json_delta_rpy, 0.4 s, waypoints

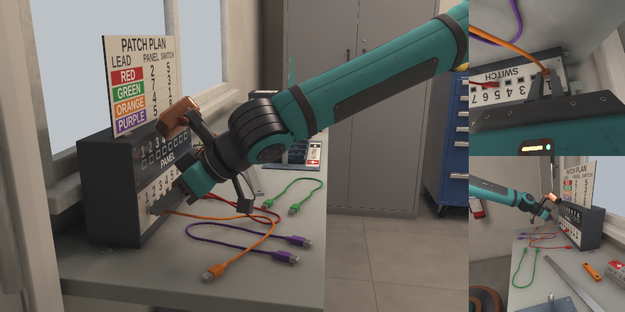R 736 90 68, 78 -8 -62, 11 99 0, 15. Camera 526 750 349, 11 -95 -27, -99 -11 -2

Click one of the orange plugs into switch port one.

{"arm": {"position": {"x": 0.0, "y": -0.3, "z": 0.5}, "rotation": {"roll": 0.1, "pitch": -1.0, "yaw": 0.0}, "grip": 0.04}}
